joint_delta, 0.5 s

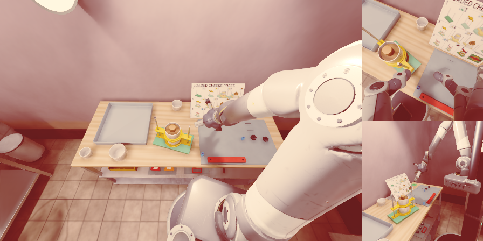R joints -10 10 9 141 74 12 -11, 477 199 320, 36 34 -87, 67 -74 -1, 54, tips 0 -40 176, 30 125 156, 0 38 178, -30 123 159. Torso joints 942. Base. Head 19 55. Camera 8 181 980, 54 19 -82, 33 -94 0

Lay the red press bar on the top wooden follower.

R630602462461348653217501t500500500i500501500m500499500r500502498 B500500500
